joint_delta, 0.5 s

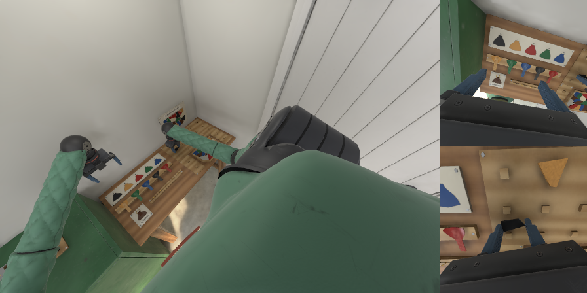R joints 15 26 -13 83 28 -93 -2, 742 -420 43, 0 0 -100, 17 -99 0, 47. L joints 44 15 -54 92 44 -106 55, 763 -35 262, 0 0 -100, 0 -100 0, 110. Torso joints 944. Base. Camera 108 -64 929, 34 -50 -80, -83 -57 1

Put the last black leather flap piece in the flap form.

R372594514627568527368499 L500500500498500501499500
